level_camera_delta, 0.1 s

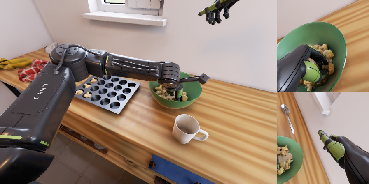R 287 102 460, 0 100 -1, -25 1 97, 0, tips 64 96 80, 23 81 105, 5 84 111, -13 78 105, -32 69 91. L 189 393 371, 21 97 -14, -36 -5 -93, 7, tips 15 -37 124, 24 -60 125, 6 -57 124, -10 -40 63, -21 -40 57. Base. Head 15 42. Camera 436, 0 67 74, 100 0 0

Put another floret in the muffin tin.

R500500500500500500500t500499499i500500500m500500500r500500500l500500500 L500487500500500500493t501495499i499505499m500504498r500500499l500500498 B500500500 E499500
